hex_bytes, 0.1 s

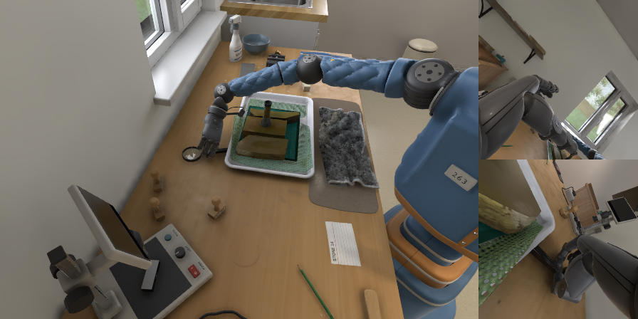R -107 701 702, -42 90 -13, 1 -14 -99, 1, tips 17 32 107, 25 56 109, 6 44 69, -13 40 61. L 498 318 121, -31 -9 95, 90 28 33, 96, tips 17 13 122, 29 -106 123, 6 -107 125, -18 -107 121. Camera 705, 1 72 69, 100 -2 0

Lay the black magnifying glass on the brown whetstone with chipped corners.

7C780F7E3800800800FFF800800800800800800800800800800800800800800800800800800000800800800800800800800800800800800800
